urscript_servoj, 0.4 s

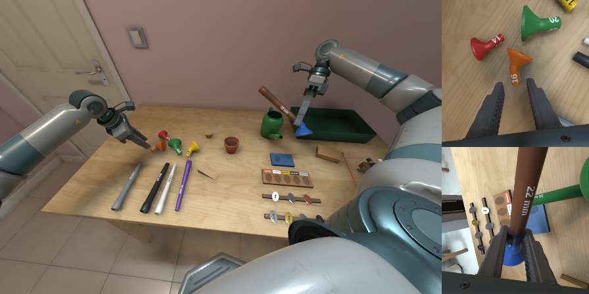R joints 89 80 -79 87 -57 113 -17, 432 -531 185, -31 48 -82, 45 -69 -57, 25. L joints 75 27 -67 91 -105 83 -25, 708 63 82, 20 -31 -93, -98 -14 -17, 37. Torso joints 622. Base. Head -26 46. Camera 128 -37 548, 63 -30 -72, -43 -90 0
servoj([1.5520, 1.3994, -1.3721, 1.5118, -1.0014, 1.9786, -0.2889]) # right
rq_move(206) # right
servoj([1.3019, 0.4743, -1.1758, 1.5806, -1.8319, 1.4505, -0.4380]) # left
rq_move(182) # left
set_torso([0.622])
set_base([0.000, 0.000, 0.0000])
set_head([-0.4500, 0.7984])

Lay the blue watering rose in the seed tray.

servoj([1.8941, 1.3815, -1.7601, 1.4003, -1.1466, 2.0277, -0.5111]) # right
rq_move(254) # right
servoj([1.3057, 0.4746, -1.1796, 1.5810, -1.8308, 1.4484, -0.4357]) # left
set_torso([0.621])
